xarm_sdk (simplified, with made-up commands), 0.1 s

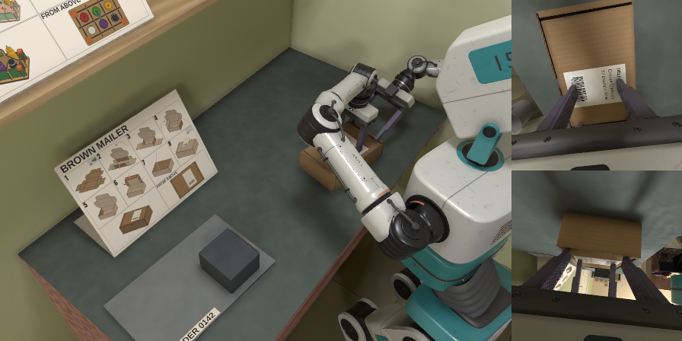R 488 -121 85, -5 83 -56, -100 -7 -1, 98. L 476 -34 83, 3 0 -100, 100 10 3, 75. Base. Camera -247 830 1130, 56 -39 -74, -58 -82 0
right.set_servo_cartesian([488.3, -121.3, 85.2, -178.6, 55.8, -84.5])
right.set_gripper_position(651)
left.set_servo_cartesian([475.6, -34.1, 83.3, 178.4, -0.1, 95.5])
left.set_gripper_position(501)
base.move(0.0, 0.0, 0.0)

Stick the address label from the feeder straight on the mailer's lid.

right.set_servo_cartesian([487.9, -121.0, 81.5, -178.4, 55.2, -84.2])
right.set_gripper_position(650)
left.set_servo_cartesian([475.5, -34.1, 76.3, 178.4, -0.1, 95.5])
base.move(0.0, 0.1, 0.0)
